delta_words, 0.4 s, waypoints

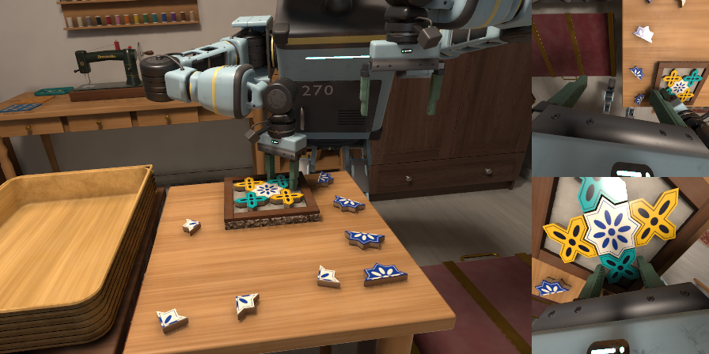R 22 394 800, -1 100 0, -78 -1 63, 57. L 240 191 676, 1 100 1, -99 1 13, 110. Base. Camera 432, -2 43 90, 100 5 0

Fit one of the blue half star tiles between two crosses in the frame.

R up 4 tipaway 0 open 8 L tipaway 0
